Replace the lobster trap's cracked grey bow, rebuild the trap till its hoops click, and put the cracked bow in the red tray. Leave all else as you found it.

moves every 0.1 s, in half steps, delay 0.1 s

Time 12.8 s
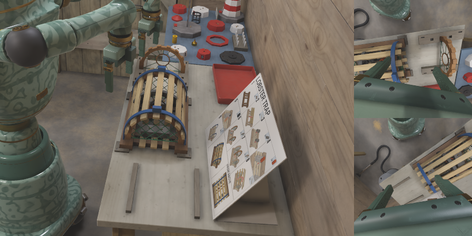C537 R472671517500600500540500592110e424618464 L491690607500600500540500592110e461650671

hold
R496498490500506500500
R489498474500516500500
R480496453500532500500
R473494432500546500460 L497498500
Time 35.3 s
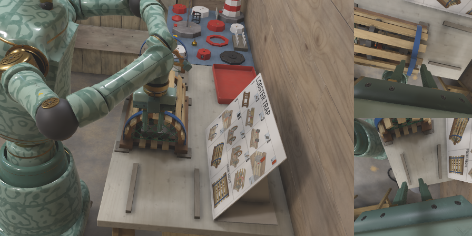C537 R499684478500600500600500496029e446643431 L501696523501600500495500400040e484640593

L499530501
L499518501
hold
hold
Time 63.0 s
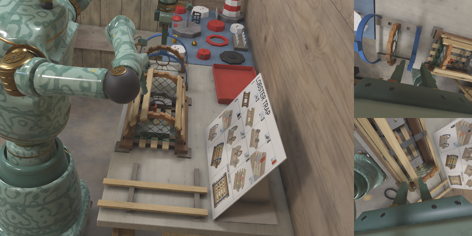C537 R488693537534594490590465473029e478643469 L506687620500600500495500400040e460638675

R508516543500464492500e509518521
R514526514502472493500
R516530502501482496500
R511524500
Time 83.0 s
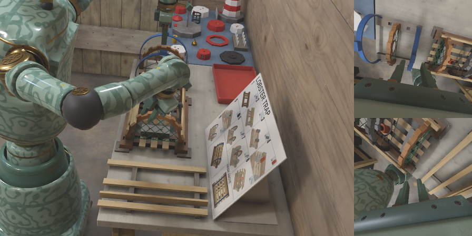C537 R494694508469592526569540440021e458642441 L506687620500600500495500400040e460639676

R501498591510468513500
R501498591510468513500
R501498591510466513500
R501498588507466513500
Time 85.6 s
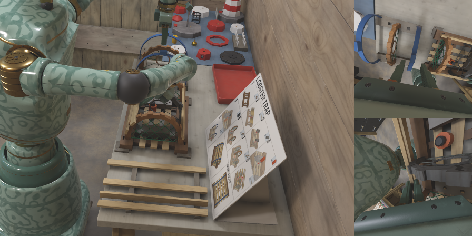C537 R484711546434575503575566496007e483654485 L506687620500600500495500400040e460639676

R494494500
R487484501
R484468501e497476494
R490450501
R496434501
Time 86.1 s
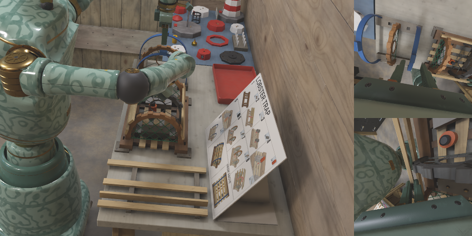C537 R483708546434575503575566496007e483652484 L506687620500600500495500400040e460639676

R500422500
R499428499
R499446499
R497468500500498500500
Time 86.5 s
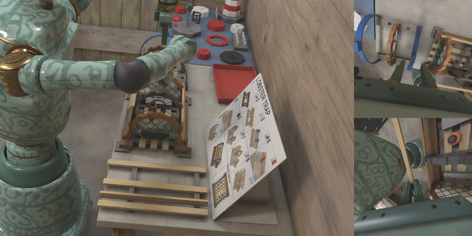C537 R482694546434575503575566496007e481643483 L506687620500600500495500400040e460639676

R499484501
hold
hold
hold
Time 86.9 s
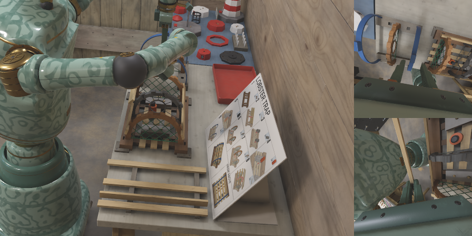C537 R482689546434575503575566497007e481641483 L506687620500600500495500400040e460639676

R502502479500510494500
R504502458499522490500
R507502438499530487500
R508502431497534486500
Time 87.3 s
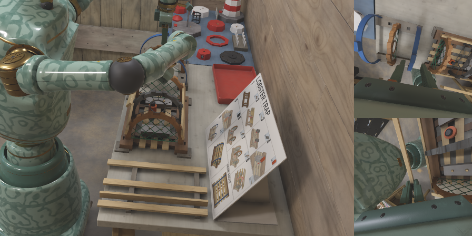C537 R483690541438578509577562489007e480641477 L506687620500600500495500400040e460639676

R511504428496534484500
R510504427495534486500
R510502427495536486500
R509502425492536486500
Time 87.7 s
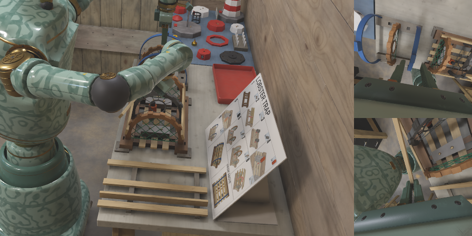C537 R485691526451584521578554468007e472641457 L506687620500600500495500400040e460639676

R510502424492536486500
R510502424490534487500
R511502422488534487500
R511502422488534487500
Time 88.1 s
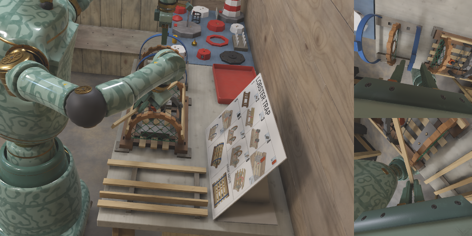C537 R488692510466590527571543445007e460642442 L506687620500600500495500400040e460639676

R510504424489536488500
R510502424487536490500
R510502421486536491500
R510502421485534490500e448498469
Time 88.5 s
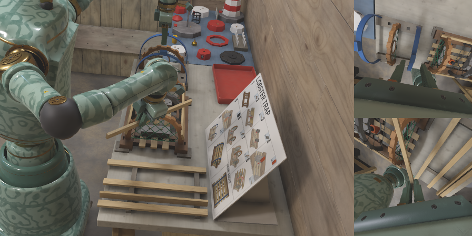C537 R490692493481595526557532425007e448643432 L506687620500600500495500400040e460639676

R509504422485534490500
R507506424485536493500
R508520428483536494500
R508534437483534494500
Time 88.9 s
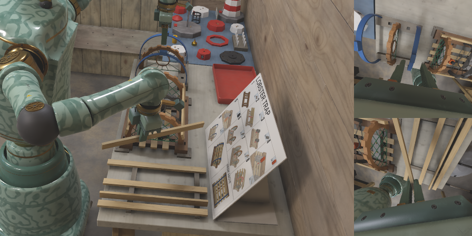C537 R492694477492598520537521410007e438644426 L506687620500600500495500400040e460638676

R505560451483534497500
R504582463483534497500
R502600476483534497500
R500606483483532497500
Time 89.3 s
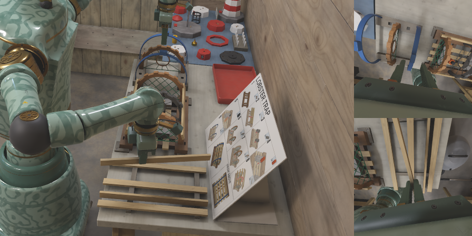C537 R493708467498600509514509401007e433648424 L506687620500600500495500400040e460638676

R500596489487526498500
R499578493490518498500
R499556496496510499500e513510504
R499538499499504499500
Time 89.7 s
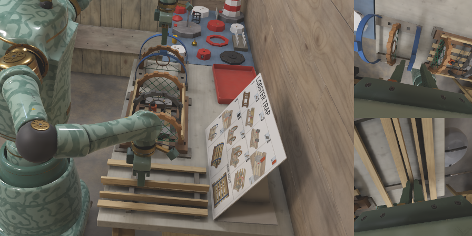C537 R493727465500600500497500400007e436654424 L506687620500600500495500400040e460638676

R499530501
R499528501
R499518501
hold
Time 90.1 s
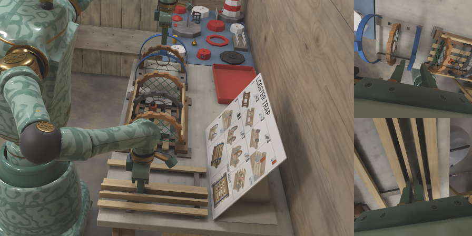C537 R494733465500600500496500400007e437656425 L506686620500600500495500400040e460639676

hold
R499500499500500500511
hold
hold
hold
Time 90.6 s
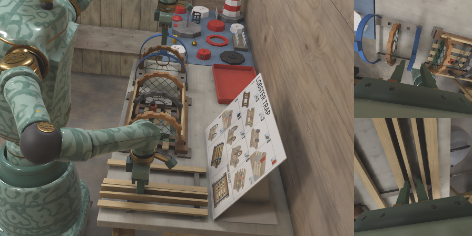C537 R493733465500600500496500400018e438656425 L506687620500600500495500400040e460639676

R499486501
R500462503
R503436506497492500500
R505416514494478500500
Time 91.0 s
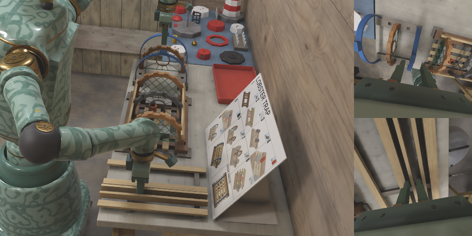C537 R494730465500600500496500400018e437655425 L506687620500600500495500400040e460639676

R507404521494470500500
R509396524494464500500
R511402531492462500500
R515416541492462500500
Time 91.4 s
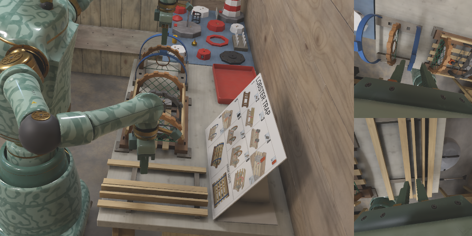C537 R495711469501600497515496401018e438648426 L506687620500600500495500400040e460639676

R519434551493462498500e540452533
R523452561493462498500e546454539
R525468573494462497500
R528484581494462497500
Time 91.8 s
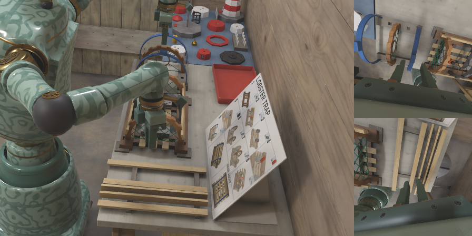C537 R499697479504600491541490409018e446638432 L506686620500600500495500400040e460638675

R531492587494464494503
R528498590494464494500
R529500591494462494500
R532498591497462494500
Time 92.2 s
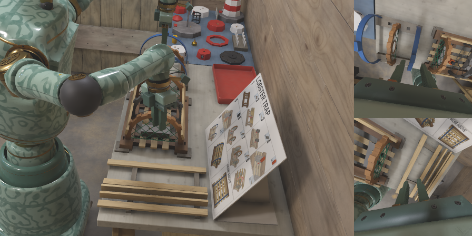C537 R505695497510599488563485424021e459634444 L506686620500600500495500400040e460639676

R532500591497462494500
R531500593496462493500
R532498594497462491500
R532498594497462491500
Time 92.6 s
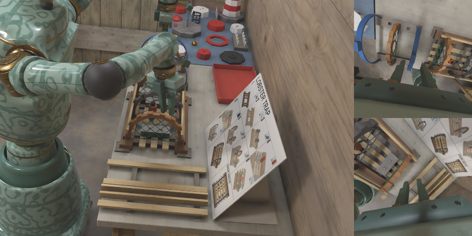C537 R512695516516598488581480445021e469632459 L506687620500600500495500400040e460639676

R532500591499462493500
R532502591499462493500
R528516581500462492500
R523542561499462490500
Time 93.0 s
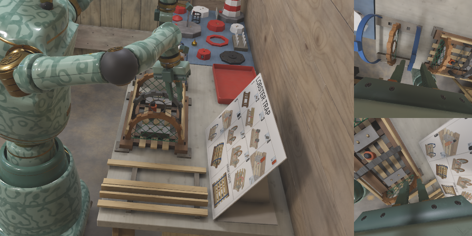C537 R518695535524597492592475469021e476632474 L506687620500600500495500400040e460639676

R519562537500466492500
R514570514502474493500
R511564503501482496500
R509550497
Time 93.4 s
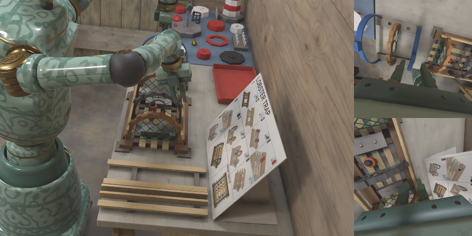C537 R523706544530595497595470492021e480639480 L506687620500600500495500400040e460639676

R507530499
R503514500501500499500
hold
hold
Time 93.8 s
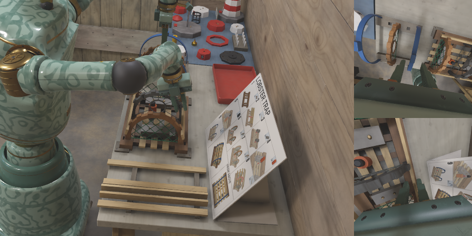C537 R524713544531595499595469496021e481643480 L506687620500600500495500400040e460639676

hold
R507520499499500499500
R514540497500500497500
R511538497
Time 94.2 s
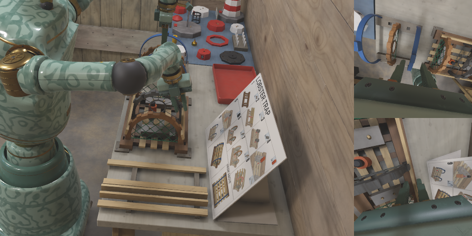C537 R525715544531595499595469496021e481644480 L506687620500600500495500400040e460639676

R506518497
R501504499
hold
hold
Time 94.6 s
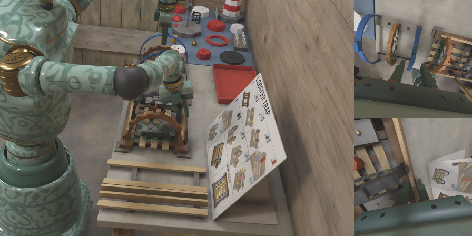C537 R527720544532595499595468496021e482648481 L506687620500600500495500400040e460639676

R500498500500500500479
hold
R499498501
hold
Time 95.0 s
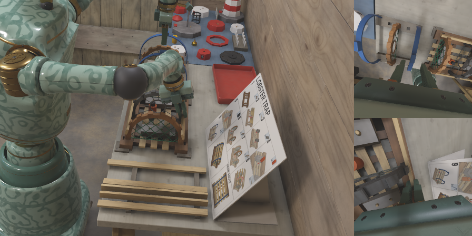C537 R527720544532595499595468496007e482648481 L506687620500600500495500400040e460639676

R504492499
R516482499
R518458499
R508426500
R501402499
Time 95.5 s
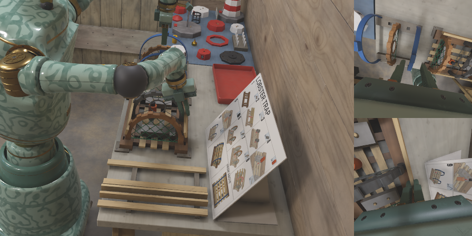C537 R529716544532595499595468496007e482646481 L506687620500600500495500400040e460639676

R497392500
R499402501
R500424500
R500452500
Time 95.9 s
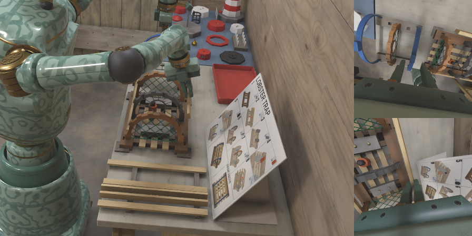C537 R529695544532595499595468496007e479634481 L506687620500600500495500400040e460639676

R500478500
hold
hold
hold
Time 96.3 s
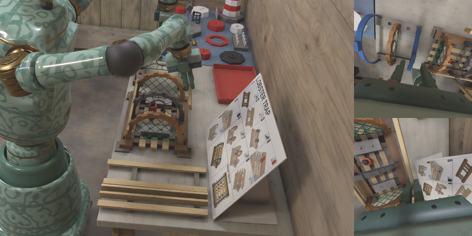C537 R529689544532595499595468496007e478631481 L506687620500600500495500400040e460639676

R489500483500510503500
R478502463501520504500
R470502446500530506500
R467502437501534507500
